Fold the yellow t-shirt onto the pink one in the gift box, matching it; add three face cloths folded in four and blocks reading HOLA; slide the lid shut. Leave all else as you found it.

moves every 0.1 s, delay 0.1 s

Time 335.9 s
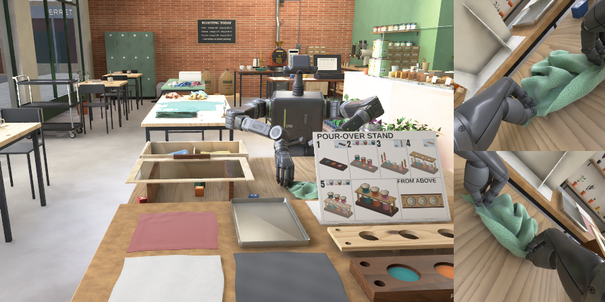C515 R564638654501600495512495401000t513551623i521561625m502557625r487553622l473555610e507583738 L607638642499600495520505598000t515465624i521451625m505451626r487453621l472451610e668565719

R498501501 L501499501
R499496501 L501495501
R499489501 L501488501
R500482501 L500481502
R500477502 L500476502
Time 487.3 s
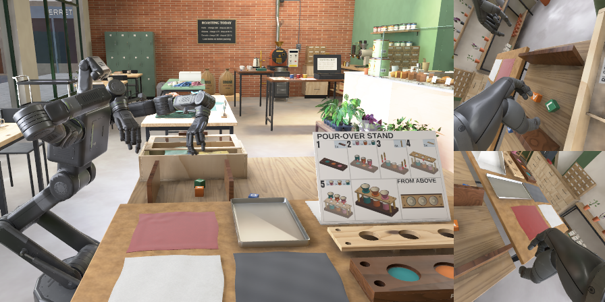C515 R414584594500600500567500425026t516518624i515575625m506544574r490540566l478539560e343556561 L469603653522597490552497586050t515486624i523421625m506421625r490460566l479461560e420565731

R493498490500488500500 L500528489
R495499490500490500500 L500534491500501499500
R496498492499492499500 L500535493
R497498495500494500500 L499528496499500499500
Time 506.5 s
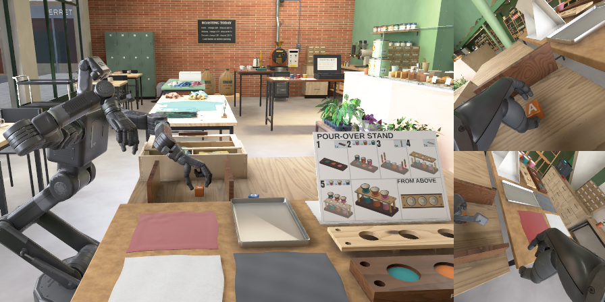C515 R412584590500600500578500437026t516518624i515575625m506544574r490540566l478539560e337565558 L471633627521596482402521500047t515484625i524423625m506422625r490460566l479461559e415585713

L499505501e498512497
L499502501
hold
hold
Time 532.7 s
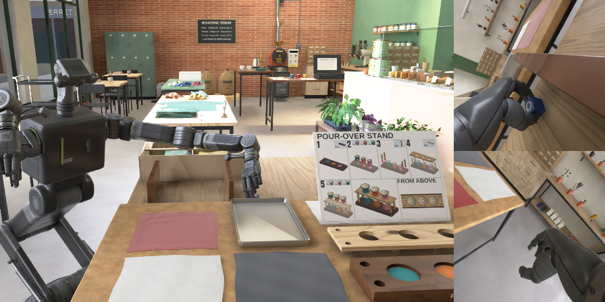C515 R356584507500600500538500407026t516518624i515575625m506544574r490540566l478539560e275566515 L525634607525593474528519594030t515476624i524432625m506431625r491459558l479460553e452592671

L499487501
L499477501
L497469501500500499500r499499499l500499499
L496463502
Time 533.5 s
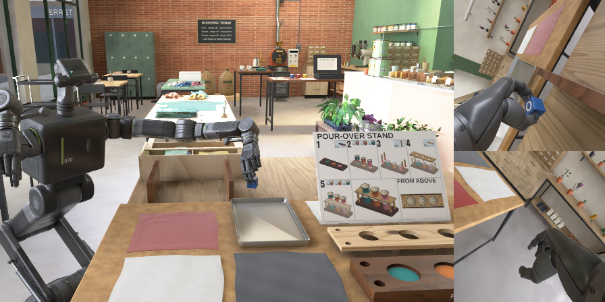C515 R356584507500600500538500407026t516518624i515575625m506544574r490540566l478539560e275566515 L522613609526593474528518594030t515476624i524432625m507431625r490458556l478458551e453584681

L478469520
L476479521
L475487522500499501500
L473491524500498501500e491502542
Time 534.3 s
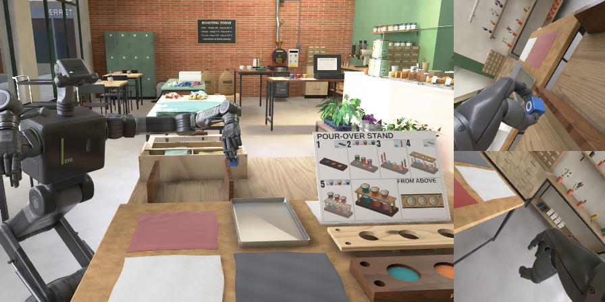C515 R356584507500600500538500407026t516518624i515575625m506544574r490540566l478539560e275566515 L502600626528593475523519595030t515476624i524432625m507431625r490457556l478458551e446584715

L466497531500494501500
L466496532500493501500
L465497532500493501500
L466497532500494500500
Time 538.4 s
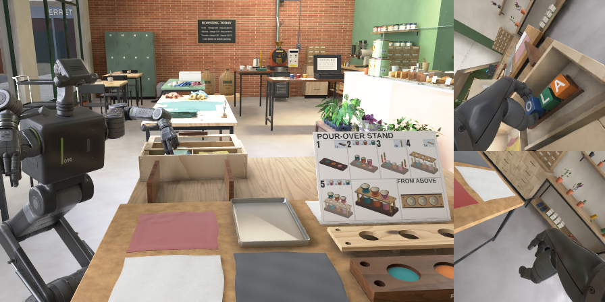C515 R356584508500600500538500407026t516518624i515575625m506544574r490540566l478539560e275566515 L435618687534593485490519598030t515476624i524432625m507431625r490457556l478458551e355580761

L501504499
L500505499e500505500
L500505500
L501504500
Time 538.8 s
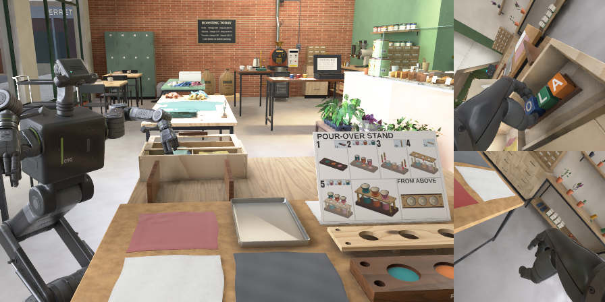C515 R356584508500600500538500407026t516518624i515575625m506544574r490540566l478539560e275566515 L435620687534593485490519598030t515476624i524432625m507431625r490457556l478458551e355581761

L501503500
L501502499
hold
hold
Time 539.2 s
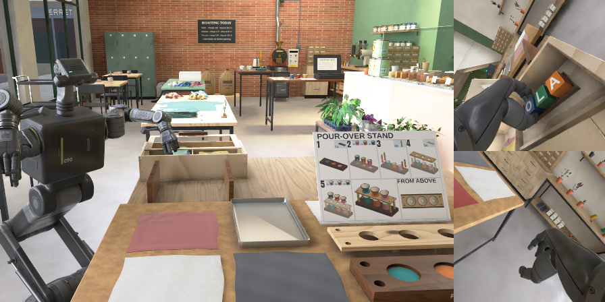C515 R356584508500600500538500407026t516518624i515575625m506544574r490540566l478539560e275566515 L435621687534593485490519598030t515476624i524432625m507431625r490457556l478458551e356581761

Lt502477494i498511497m499511497
Lt501490498i499505499m500505499
Lt500501500i500499500m501500500
Lm500499500
Lt500501500i500498500m500498500
L501500500t500502500i500498500m500498500
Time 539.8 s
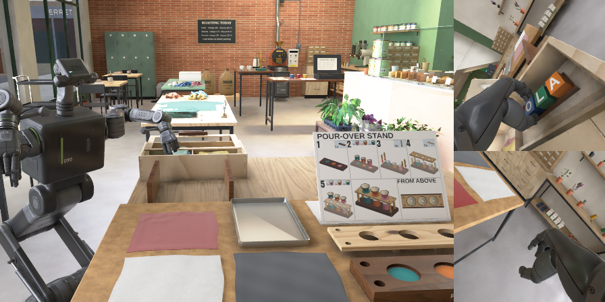C515 R356584508500600500538500407026t516518624i515575625m506544574r490540566l478539560e275566515 L435621687534593485490519598035t514478624i524429625m507428626r490457556l478458551e356581761

Lt500503500i500497500m500497500
hold
Li500498500m500499500r500502502l500501501
Lt501500500r500502506l501502505
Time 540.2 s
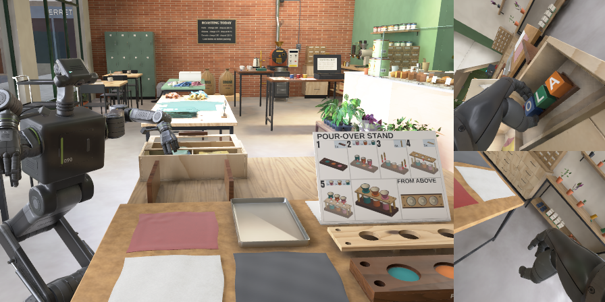C515 R356584508500600500538500407026t516518624i515575625m506544574r490540566l478539560e275566515 L435621687534593485490519598040t514481624i524427625m507426626r490459557l478459551e355581761

Lr500500505l500501504
Lr500501504l500501503
Lr500500502l500500502
Lr500500502
Lr500500502
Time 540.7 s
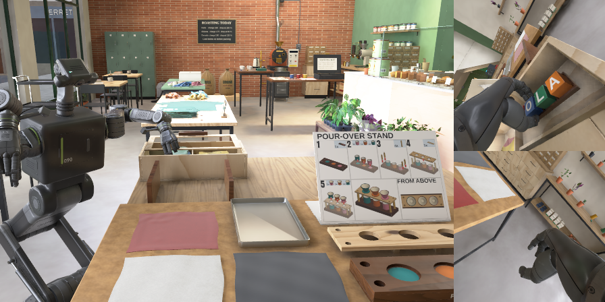C515 R356584508500600500538500407026t516518624i515575625m506544574r490540566l478539560e275566515 L435621687534593485490519598039t515480624i524426626m507426626r490459563l478460556e355581761

Lr500500502l500500502
L501498500r500500502
L501491500r500500502
L501483499r500500502l501500501
L501474499l501500501
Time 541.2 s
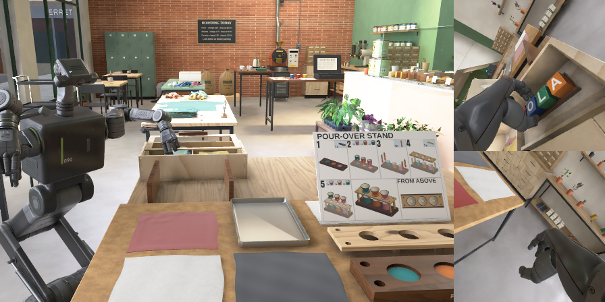C515 R356584508500600500538500407026t516518624i515575625m506544574r490540566l478539560e275566515 L435617687534593485490519598039t515480624i524426626m507426626r490459566l478460558e356581761

L502468500500500501500
L505464503501501503500l500501501
L509464506502501505500
L514465512503501508500
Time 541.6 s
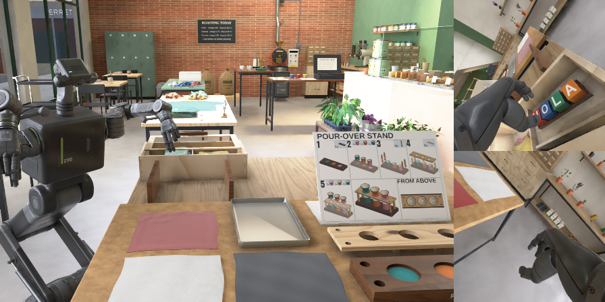C515 R356584508500600500538500407026t516518624i515575625m506544574r490540566l478539560e275566515 L437603689530594487490517598039t515480624i524426626m507426626r490459566l478461559e360578762

L517469517504501510500
L518476521504502509500
L517481523504501508500
L515485527504501507500
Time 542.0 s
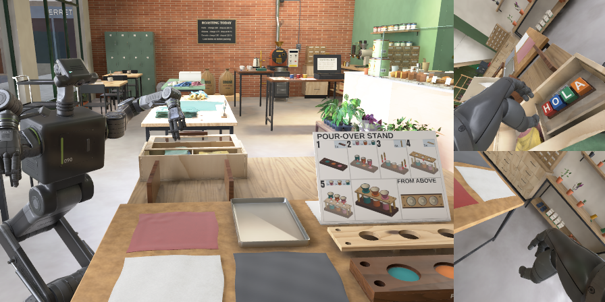C515 R356584508500600500538500407026t516518624i515575625m506544574r490540566l478539560e275566515 L442595696519598490490512599039t515480624i524426626m507426626r490459566l478461560e371573762

L515486531504501507500
L515488535503501506500
L515490537503500505500
L513493536503500504500
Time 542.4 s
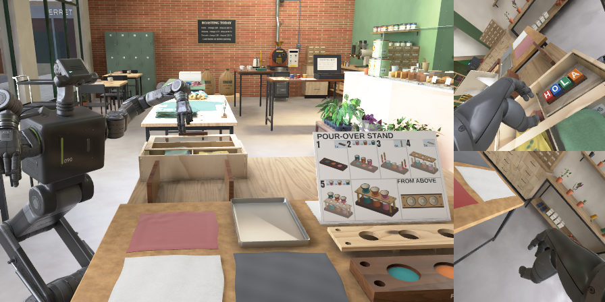C515 R356584508500600500538500407026t516518624i515575625m506544574r490540566l478539560e275566515 L448589712510599494490507599039t515480624i524426626m507426626r490459566l478461560e376571762

L511496533503500504500
L508498526
L506499518502500501500
L503499509
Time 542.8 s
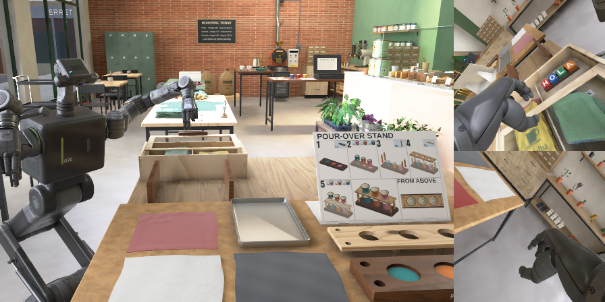C515 R356584508500600500538500407026t516518624i515575625m506544574r490540566l478539560e275566515 L450589721507600496490504599039t515480624i524426626m507426626r490459566l478461560e379570762

hold
hold
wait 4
L500499498
hold
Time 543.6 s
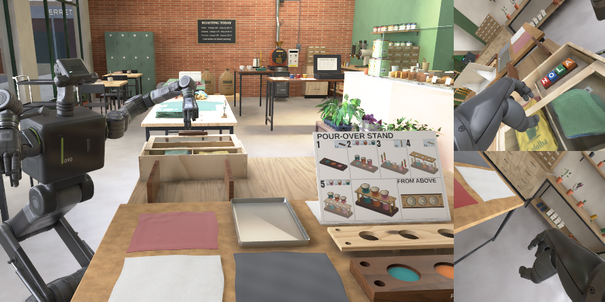C515 R356584508500600500538500407026t516518624i515575625m506544574r490540566l478539560e275566515 L450589722507600497490504599039t515480624i524426626m507426626r490459566l478461560e379570762

hold
hold
L500500507500500501500i500501500m499501499
L500500515501500502500t500493499i499504499m499504498r500500499
L501500526501500502500t500498500i500502500m500502500r500501500
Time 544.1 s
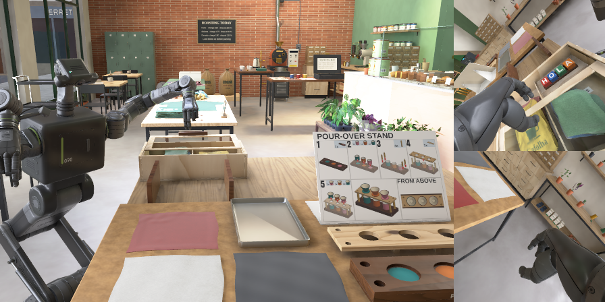C515 R356584508500600500538500407026t516518624i515575625m506544574r490540566l478539560e275566515 L450589723507600497490504599039t515480624i524427625m506427625r490459566l478461560e379570762

L501501532501500503500t500493499i500503499m500503499r500500499
L501502537501500503500t501486497i499507499m500507499r500500497l501499498
L501503539501500503500t500501500i500500501m500500501r500500501l501500500
L501504540502500502500i500498501m500498501r500500501
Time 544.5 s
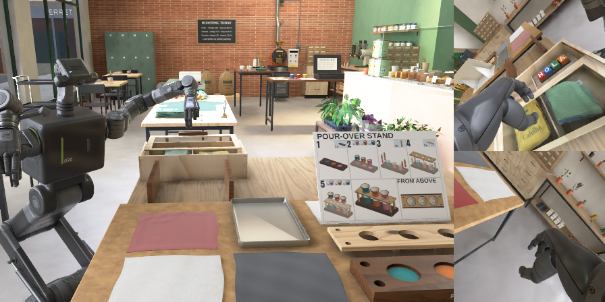C515 R356584508500600500538500407026t516518624i515575625m506544574r490540566l478539560e275566515 L450590738503600498490502599021t516469622i523433625m506433624r490460564l479461558e380569761

L501505541502500502500t499509502l500500501
L501506540502500502500
L501507540501500502500e509492498
L500508539e508488497
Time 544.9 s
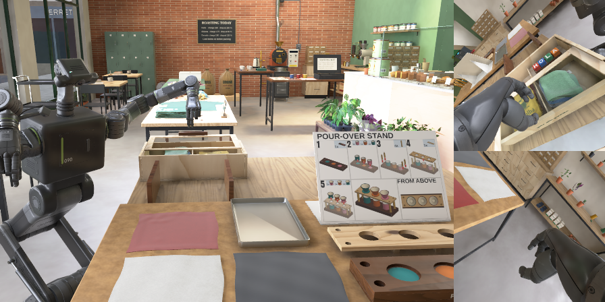C515 R356584508500600500538500407026t516518624i515575625m506544574r490540566l478539560e275566515 L450592753500600499490501599034t515478624i524429626m506429625r490460566l479461559e383568761

L500508539e510489497
L500510537e512491496
L500512536e515494496
L500514533e517499496
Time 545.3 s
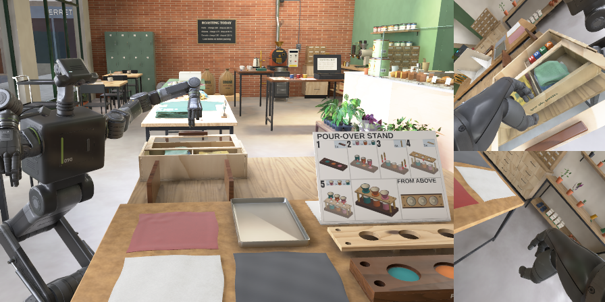C515 R356584508500600500538500407026t516518624i515575625m506544574r490540566l478539560e275566515 L450597770500600499490501599034t515478624i524429626m506429625r490460566l479461559e387565760

L500514529e518503496
L500511522e516501496
L500508514e512498496
L500503507
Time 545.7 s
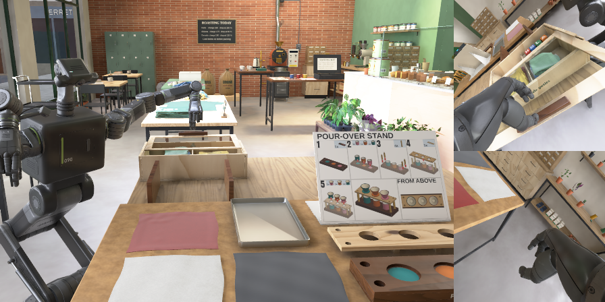C515 R356584508500600500538500407026t516518624i515575625m506544574r490540566l478539560e275566515 L450602780500600499490501599034t515478624i524429626m506429625r490460566l479461559e394565758

hold
hold
hold
hold
hold
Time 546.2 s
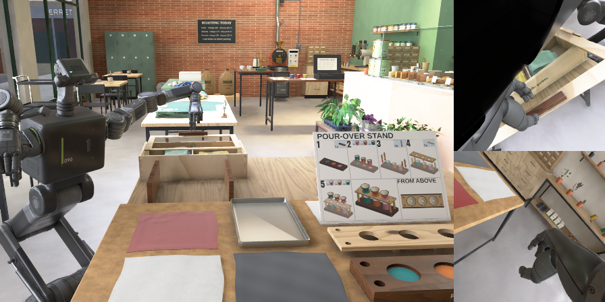C515 R356584508500600500538500407026t516518624i515575625m506544574r490540566l478539560e275566515 L450602781500600500490500599034t515478624i524429626m506429625r490460566l479461559e394565758

L500502499t500497500i500502500m500501500
L500505499t501492499i500504499m500503499r500500499l500500499
L500509499500499500500t500497500i500502500m500501500r499500500l501500500
L500511499t500501500m500501500l500500501
L500511500r500500501l500500501
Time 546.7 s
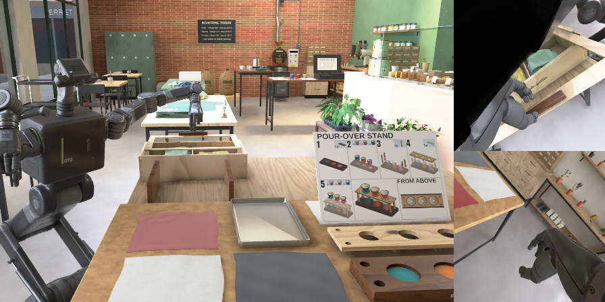C515 R356584508500600500538500407026t516518624i515575625m506544574r490540566l478539560e275566515 L449606781500600500489500599028t515474624i524431625m506430625r490460566l479461559e393566758

L500510500501500500500t500502500
L500508500
L499506499
hold
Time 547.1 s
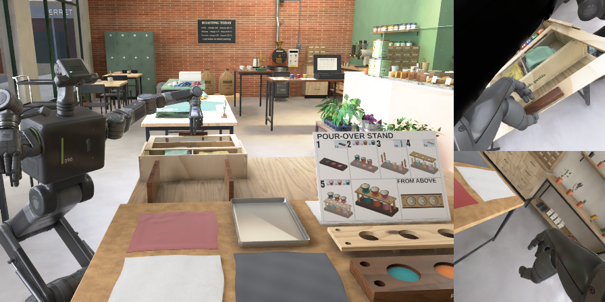C515 R356584508500600500538500407026t516518624i515575625m506544574r490540566l478539560e275566515 L449610781500600500489500599030t515476624i524431626m506431625r490460566l479461560e393568759

hold
hold
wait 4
Lt500496500i500506500m500504500
hold
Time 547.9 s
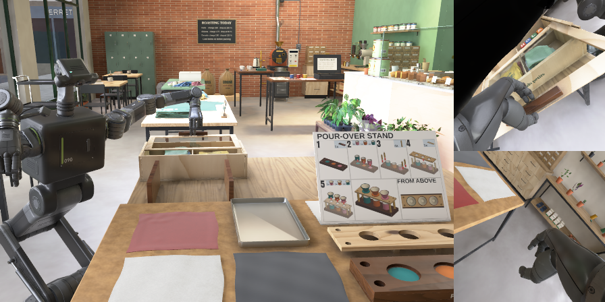C515 R356584508500600500538500407026t516518624i515575625m506544574r490540566l478539560e275566515 L449610781500600500489500599028t515475624i524432626m506431625r490460566l479461560e392568759

Lt500496500i500506500m500504500
Lt500496500i500506500m500505500
Lt500496500i500506500
Li500506500m500505500
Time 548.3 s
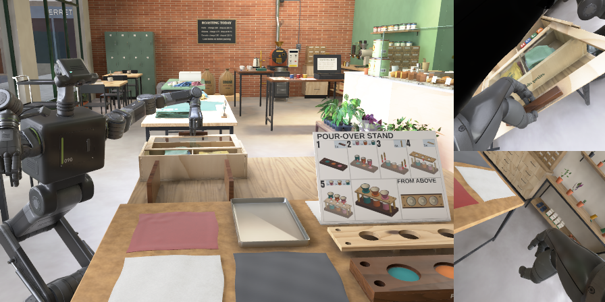C515 R356584508500600500538500407026t516518624i515575625m506544574r490540566l478539560e275566515 L449610781500600500489500599017t515471624i524440626m506437625r490460566l479461560e392568759

Lt500501500i500502499m500505500
Lm500505500
Lm500505500
L500498499t501489497i499507498m500502498r500500499l500500499
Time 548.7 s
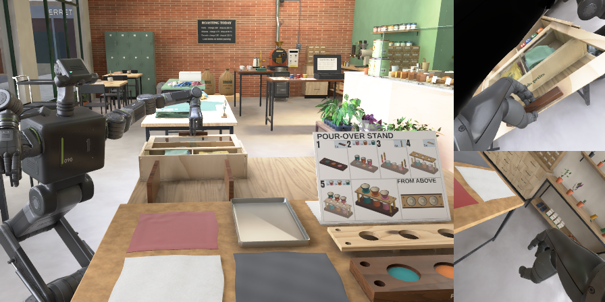C515 R356584508500600500538500407026t516518624i515575625m506544574r490540566l478539560e275566515 L449610781500600500489500599015t515472624i524442625m506442626r490460566l479461560e392568759

Lt502478493i498510497m500506496r500500497l501500497
Lt503471490i497514496m499509495
Li497514495m499510495r500500497
Lt502474491r500500497l501500497
hold
